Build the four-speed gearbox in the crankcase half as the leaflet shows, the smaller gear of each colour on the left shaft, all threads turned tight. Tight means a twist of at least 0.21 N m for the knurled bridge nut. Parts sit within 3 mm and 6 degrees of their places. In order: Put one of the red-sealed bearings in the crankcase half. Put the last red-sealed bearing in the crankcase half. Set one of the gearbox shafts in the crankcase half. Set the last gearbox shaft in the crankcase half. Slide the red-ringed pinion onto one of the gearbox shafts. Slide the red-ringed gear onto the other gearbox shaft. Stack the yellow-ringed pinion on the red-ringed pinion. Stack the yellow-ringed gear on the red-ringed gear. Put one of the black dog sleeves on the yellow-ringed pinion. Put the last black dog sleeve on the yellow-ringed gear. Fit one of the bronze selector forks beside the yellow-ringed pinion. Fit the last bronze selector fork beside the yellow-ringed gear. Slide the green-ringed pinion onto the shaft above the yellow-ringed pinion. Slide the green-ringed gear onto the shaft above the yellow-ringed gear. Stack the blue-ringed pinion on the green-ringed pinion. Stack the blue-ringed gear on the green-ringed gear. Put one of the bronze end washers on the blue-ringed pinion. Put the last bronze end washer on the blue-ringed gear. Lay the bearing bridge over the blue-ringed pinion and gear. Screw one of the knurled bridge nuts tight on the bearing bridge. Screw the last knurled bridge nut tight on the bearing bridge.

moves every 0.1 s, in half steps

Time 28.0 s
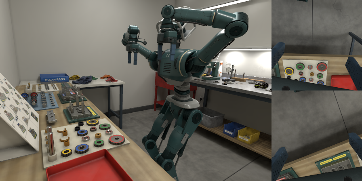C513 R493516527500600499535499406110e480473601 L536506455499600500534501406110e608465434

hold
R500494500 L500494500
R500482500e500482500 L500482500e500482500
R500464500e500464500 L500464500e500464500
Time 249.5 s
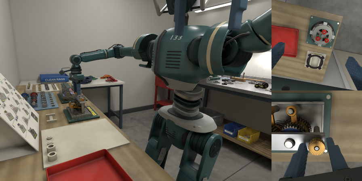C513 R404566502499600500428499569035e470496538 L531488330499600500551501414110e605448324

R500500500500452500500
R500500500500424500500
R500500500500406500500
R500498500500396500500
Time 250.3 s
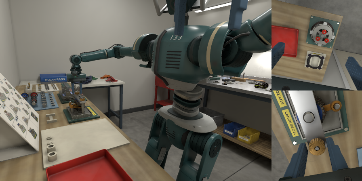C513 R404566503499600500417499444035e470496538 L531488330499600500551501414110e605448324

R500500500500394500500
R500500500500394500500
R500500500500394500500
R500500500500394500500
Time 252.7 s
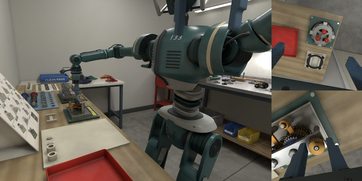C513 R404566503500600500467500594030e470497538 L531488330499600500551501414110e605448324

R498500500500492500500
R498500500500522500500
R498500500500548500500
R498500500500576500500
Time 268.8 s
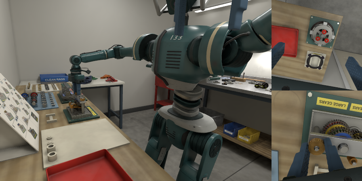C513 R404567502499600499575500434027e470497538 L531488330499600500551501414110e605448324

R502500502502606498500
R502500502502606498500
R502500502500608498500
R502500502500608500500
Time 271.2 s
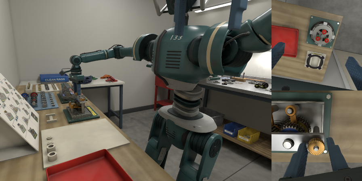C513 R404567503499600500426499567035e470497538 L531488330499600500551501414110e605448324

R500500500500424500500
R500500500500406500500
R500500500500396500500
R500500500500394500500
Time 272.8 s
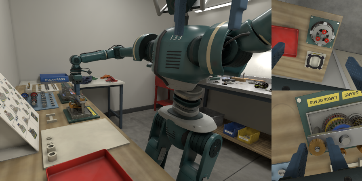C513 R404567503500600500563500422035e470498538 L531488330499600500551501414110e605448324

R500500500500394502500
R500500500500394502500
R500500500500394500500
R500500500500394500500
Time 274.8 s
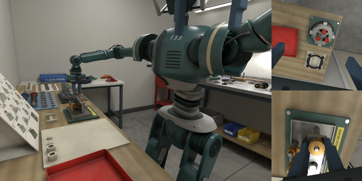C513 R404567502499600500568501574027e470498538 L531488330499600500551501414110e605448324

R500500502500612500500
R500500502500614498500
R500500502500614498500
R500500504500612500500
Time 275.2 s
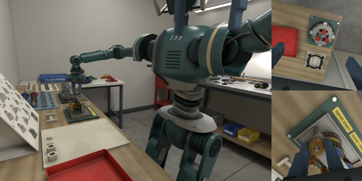C513 R404567502499600499600501501027e470498538 L531488330499600500551501414110e605448324

R500500504502610500500
R502500504502612498500
R502500502500612498500
R502500502500610498500
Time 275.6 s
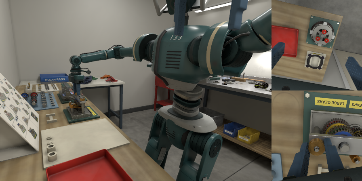C513 R404567502499600500569500428027e470498538 L531488330499600500551501414110e605448324

R502500502500610498500
R502500502500612498500
R502500502500612498500
R502500502500610498500
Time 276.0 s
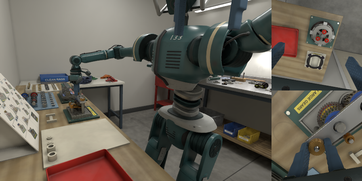C513 R404567503499600500495500400027e470498538 L531488330499600500551501414110e605448324

R502500502500610498500
R502500502500612500500
R502500502500612500500
R502500502500610498500
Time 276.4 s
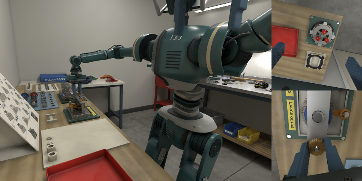C513 R404567503499600500425499434027e470498538 L531488330499600500551501414110e605448324

R500500502500600498500
R500500502500590500500
R502500500500576500500
R502500498500562500500
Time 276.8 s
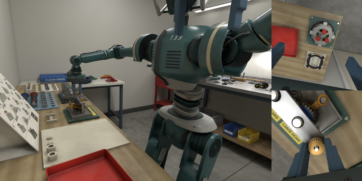C513 R404567503499600500400499494028e470498538 L531488330499600500551501414110e605448324

R500500500500548500500
R500500500500536500500
R500500500500520500500
hold
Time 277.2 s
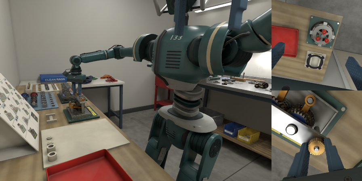C513 R404567503499600500402499520027e470498538 L531488330499600500551501414110e605448324

hold
R500500500500516500500
R500500500500532500500
R500500500500538500500
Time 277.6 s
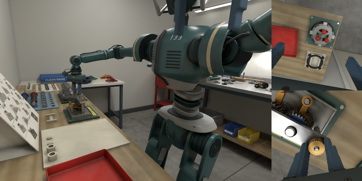C513 R404567503499600500405499531027e470498538 L531488330499600500551501414110e605448324

R500500500500536500500
R500500500500524500500
hold
hold
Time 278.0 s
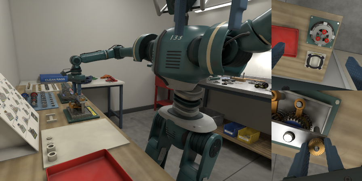C513 R404567503499600500411499547027e470498538 L531488330499600500551501414110e605448324

R500500500500516500500
R500500500500532500500
R500500500500538500500
R500500500500536500500
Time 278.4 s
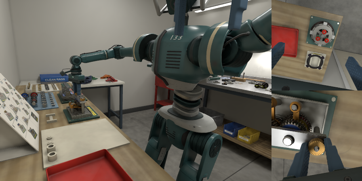C513 R404567503499600500421499561027e470498538 L531488330499600500551501414110e605448324

R500500500500524500500
hold
hold
R500498502500502500510
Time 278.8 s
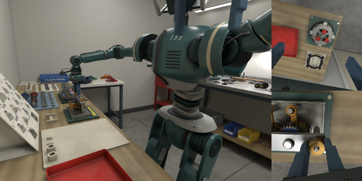C513 R404567503499600500428499569027e470498538 L531488330499600500551501414110e605448324

R500498502500498500508
R500498500500478500500
R500500500500456500500
R500500500500446500500
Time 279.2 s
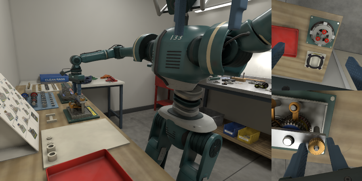C513 R404567503499600500418499557035e470497538 L531488330499600500551501414110e605448324

R500500500500444500500
R500500500500442500500
R500500500500442500500
R500500500500444500500
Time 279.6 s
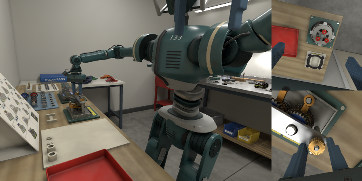C513 R404567503499600500402499518035e470497538 L531488330499600500551501414110e605448324

R500500500500448500465
R500500500500468500500
R500500500500492500500
R502500500500514500500
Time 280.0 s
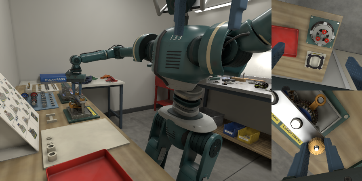C513 R404567503499600500400499494027e470497538 L531488330499600500551501414110e605448324

R500500500500530500500
R500500500500538498500
R500500500500536498500
R500500500500524500500
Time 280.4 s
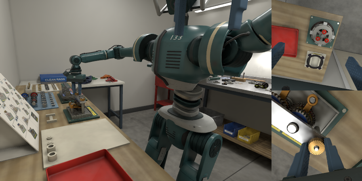C513 R404567503500600500401500517027e470498538 L531488330499600500551501414110e605448324

hold
hold
R500500500500516500500
R500500500500532500500
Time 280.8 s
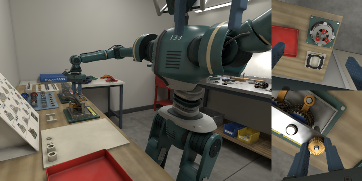C513 R404567503500600500403500525027e470498538 L531488330499600500551501414110e605448324

R500500500500538500500
R500500500500536500500
R500500500500524500500
hold
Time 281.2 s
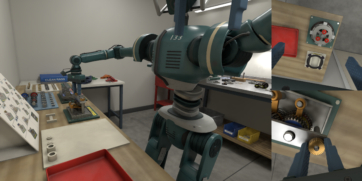C513 R404567503500600500411500546027e470498538 L531488330499600500551501414110e605448324

hold
R500500500500506500500
R500500500500512500500
R500500500500514500500
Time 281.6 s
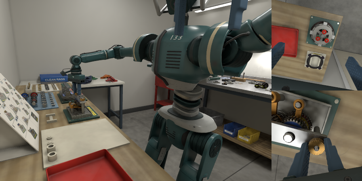C513 R404567503499600500414500550027e470498538 L531488330499600500551501414110e605448324

R500500500500516500500
R500500500500516500500
R500500500500514500500
R500500500500512500500
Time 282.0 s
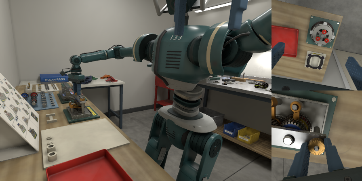C513 R404567503499600500419500559027e470498538 L531488330499600500551501414110e605448324

R500500500500498500500
hold
hold
hold
hold
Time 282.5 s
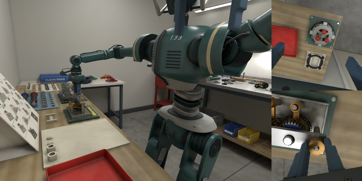C513 R404567503499600500419500559027e470498538 L531488330499600500551501414110e605448324

R500500500500506500500
R500500500500512500500
R500500500500518500500
R500500500500518500500
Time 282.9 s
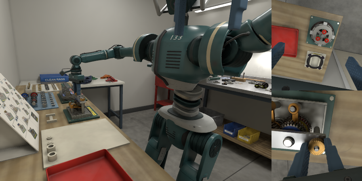C513 R404567503499600500424500565027e470497538 L531488330499600500551501414110e605448324

R500500500500516500500
R500500500500512500500
R500500500500508500500
hold
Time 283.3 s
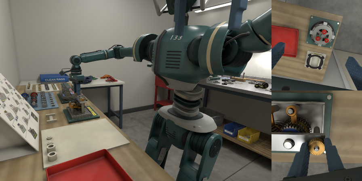C513 R404567503499600500428500570027e470497538 L531488330499600500551501414110e605448324

hold
R500500500500506500500
R500500500500510500500
hold
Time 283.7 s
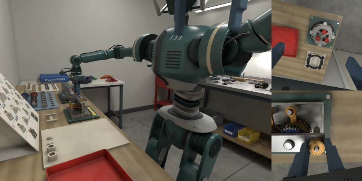C513 R404567503499600500431500573027e470497538 L531488330499600500551501414110e605448324

hold
R500500500500502500510
R500500500500502500507
R500500500500500500500
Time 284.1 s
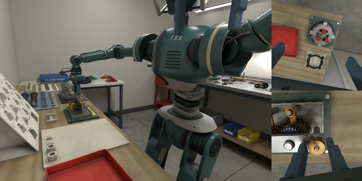C513 R404567503499600500432500573034e470497538 L531488330499600500551501414110e605448324

hold
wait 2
R500488500500500500526
R502474502500498500500
R506454504500488500500
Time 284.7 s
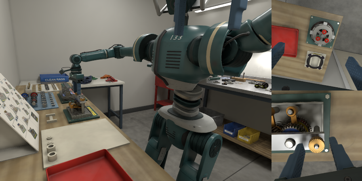C513 R405564503499600500431499573049e470496539 L531488330499600500551501414110e605448324

R510442506500476500500
R516438510500468500500
R520440512500466500500
R524444514500466498500
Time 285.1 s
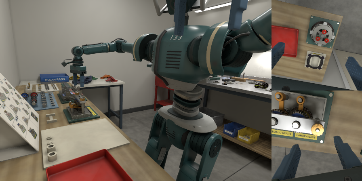C513 R408552505499600500418499557060e474485540 L531488330499600500551501414110e605448324

R526446516500466498500
R526446518500466500500
R526448518500468500500
R522458514500478500500
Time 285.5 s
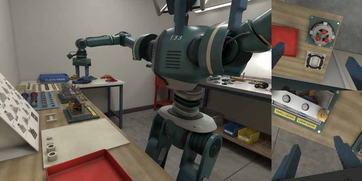C513 R413540508499600500406499534060e480474541 L531488330499600500551501414110e605448324

R514472508500486498500
R506488504
R502498502500498500500
hold
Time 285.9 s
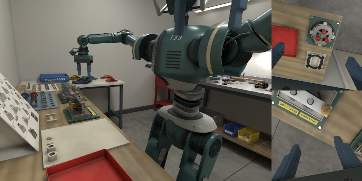C513 R415536509499600500404499528060e483471542 L531488330499600500551501414110e605448324

R500500500
hold
hold
hold
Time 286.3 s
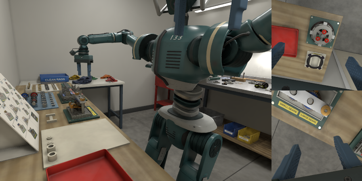C513 R415536509499600500404499528060e483471542 L531488330499600500551501414110e605448324

hold
hold
hold
hold
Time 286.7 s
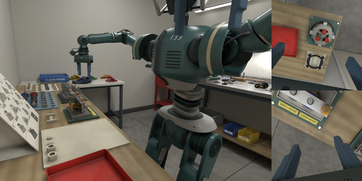C513 R415536509499600500404499528060e483471542 L531488330499600500551501414110e605448324

done
